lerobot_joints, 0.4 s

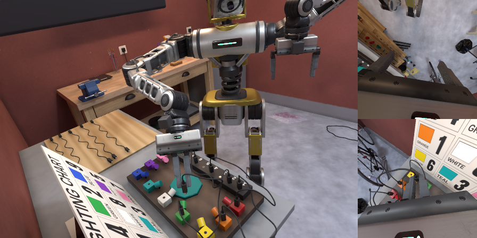R joints 84 24 -92 71 -125 49 47, 680 -88 151, 69 17 -71, 24 -97 0, 11. L joints -12 128 34 140 -53 73 -120, 262 219 260, 0 0 -100, 0 100 0, 110. Torso joints 465. Base. Camera 1038 44 524, -84 -27 -47, -23 96 -15
{"right_j1.pos": 83.9, "right_j2.pos": 23.5, "right_j3.pos": -91.6, "right_j4.pos": 71.0, "right_j5.pos": -125.3, "right_j6.pos": 49.0, "right_j7.pos": 46.8, "right_grip.pos": 10, "left_j1.pos": -12.5, "left_j2.pos": 127.5, "left_j3.pos": 34.0, "left_j4.pos": 139.9, "left_j5.pos": -52.9, "left_j6.pos": 73.1, "left_j7.pos": -120.3, "left_grip.pos": 100, "t1.pos": 465.1, "forward.pos": 0.0, "left.pos": 0.0, "turn_left.pos": 0.0}

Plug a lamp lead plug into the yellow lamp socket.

{"right_j1.pos": 83.5, "right_j2.pos": 19.3, "right_j3.pos": -91.4, "right_j4.pos": 64.8, "right_j5.pos": -124.2, "right_j6.pos": 47.9, "right_j7.pos": 44.7, "right_grip.pos": 0, "left_j1.pos": -12.5, "left_j2.pos": 127.4, "left_j3.pos": 34.0, "left_j4.pos": 139.8, "left_j5.pos": -52.9, "left_j6.pos": 73.2, "left_j7.pos": -120.3, "left_grip.pos": 100, "t1.pos": 465.1, "forward.pos": 0.0, "left.pos": 0.0, "turn_left.pos": 0.0}
